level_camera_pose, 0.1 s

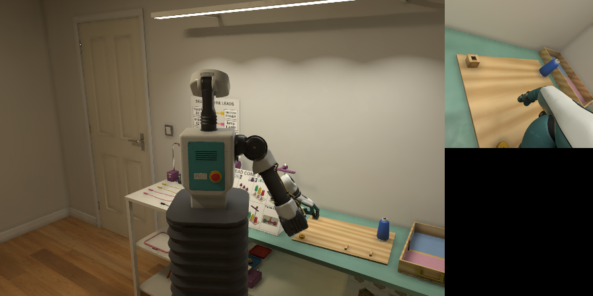R 401 801 1623, 1 100 0, 99 -1 13, 96, tips 15 -11 123, 24 103 125, 7 106 125, -10 40 66, -21 39 59. Base. Camera 912, 0 26 97, 100 2 0
R600700656501600500599499513096t500500500i500500500m500500500r500500500l500500500 B500500500

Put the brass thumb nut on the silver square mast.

R597706648500600500600500508096i500502499
